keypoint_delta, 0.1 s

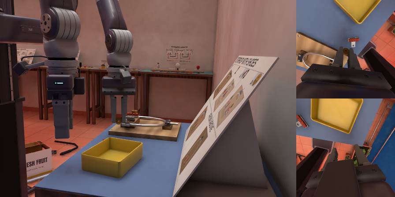R -182 173 547, 1 100 0, 18 0 -98, 56. L -82 196 735, 0 100 0, -99 0 -12, 18. Base. Camera 267, 1 18 98, 100 -3 0

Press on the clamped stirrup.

R500500500 L500500499517499503481499499 B500500500
